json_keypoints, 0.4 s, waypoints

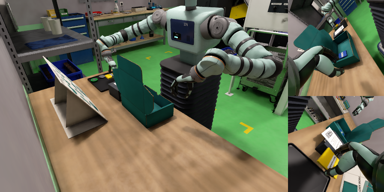R 499 -188 901, 14 -1 -99, 3 100 -1, 50, tips 13 2 105, 18 64 105, 3 65 105. L 432 327 966, 3 -8 -100, -37 93 -9, 30, tips 12 -18 104, 18 -60 105, 3 -60 105. Base. Camera 927 765 1355, -49 -70 -52, -81 59 -4
{"right": {"points": [481.7, -186.8, 1019.7, 498.0, -223.0, 901.2, 500.1, -153.4, 900.7], "thumb": [12.6, 2.2, 105.0], "index": [18.4, 64.1, 105.2], "middle": [3.3, 64.9, 104.8]}, "left": {"points": [428.2, 336.7, 1085.2, 422.7, 349.9, 963.5, 440.9, 304.0, 967.8], "thumb": [12.5, -18.1, 104.1], "index": [18.3, -60.1, 105.0], "middle": [3.2, -60.4, 105.1]}, "base": [0.0, 0.0, 0.000]}

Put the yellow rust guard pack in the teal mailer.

{"right": {"points": [452.1, -38.9, 1030.2, 468.3, -66.9, 911.4, 469.9, -12.1, 911.4], "thumb": [13.7, 24.1, 103.9], "index": [17.7, 48.8, 102.1], "middle": [3.3, 58.6, 103.5]}, "left": {"points": [428.6, 337.1, 1084.9, 423.1, 350.4, 963.2, 441.4, 304.1, 967.5], "thumb": [12.2, -18.1, 104.2], "index": [18.2, -60.2, 105.0]}, "base": [0.0, -0.1, 0.000]}
